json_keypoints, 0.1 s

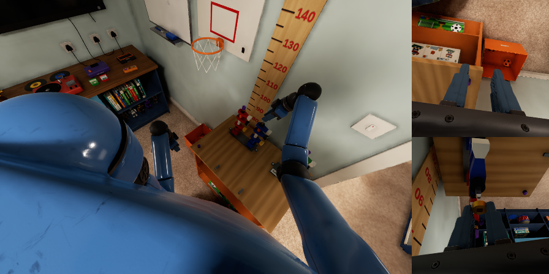R 659 -24 1030, 4 41 -91, -100 9 0, 20. L 343 369 873, 16 -6 -98, 37 93 0, 34. Base. Camera 91 33 1593, 47 25 -85, 47 -88 0
{"right": {"points": [654.5, -73.2, 1139.6, 679.1, -26.3, 1030.1, 639.0, -22.6, 1030.0]}, "left": {"points": [324.0, 376.5, 990.9, 353.6, 394.0, 872.7, 333.3, 343.6, 872.7]}, "base": [0.0, 0.0, 0.000]}

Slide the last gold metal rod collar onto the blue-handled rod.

{"right": {"points": [654.7, -73.1, 1136.4, 669.4, -25.2, 1026.8, 649.0, -23.4, 1026.8]}, "left": {"points": [324.0, 376.5, 990.9, 353.6, 393.9, 872.7, 333.2, 343.5, 872.7]}}
